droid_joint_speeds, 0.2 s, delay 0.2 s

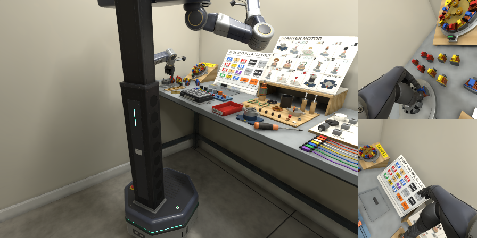R joints 73 77 -49 103 70 -98 17, 462 -372 1237, 0 0 -100, 100 0 0, 96, tips 15 -12 123, 21 106 124, 4 106 125, -13 107 122, -28 104 102. L joints 37 20 -62 93 -19 -84 64, 510 203 918, 5 4 -100, -79 -61 -7, 0, tips 15 -37 125, 16 -57 127, 6 -45 62, -10 -43 56, -22 -42 51. Torso joints 700. Base. Camera -862 -655 1267, 79 46 -40, 50 -87 -1

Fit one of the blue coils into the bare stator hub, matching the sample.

[0.00, 0.00, 0.00, 0.00, 0.00, 0.00, 0.00, 0.00, 0.000, 0.000, 0.000, 0.000, 0.000, 0.000, 0.000, 0.000, 0.000, 0.000, 0.000, 0.000, 0.000, 0.000, 0.000, 0.00, 0.00, 0.00, 0.00, 0.00, 0.00, 0.00, 0.95, 0.000, 0.000, 0.000, -0.005, -0.007, -0.001, 0.000, 0.000, 0.010, 0.001, 0.007, 0.012, -0.002, 0.005, 0.004, 0.000, 0.000, 0.000, 0.00]
